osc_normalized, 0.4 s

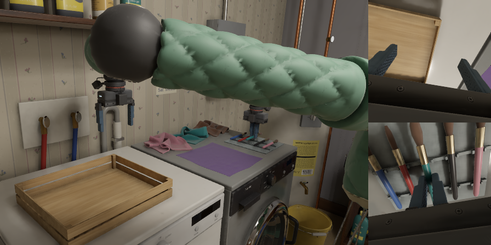R 648 -275 45, 0 0 -100, -100 0 0, 11. L 820 414 187, 0 0 -100, 0 -100 0, 110. Base. Camera 35 944 449, 64 -72 -26, -74 -67 4

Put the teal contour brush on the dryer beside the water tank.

[0.033, 0.088, 0.081, 0.013, 0.001, -0.013, 0.84, -0.001, -0.003, 0.002, 0.000, 0.000, 0.000, -1.00, 0.000, 0.000, 0.000]
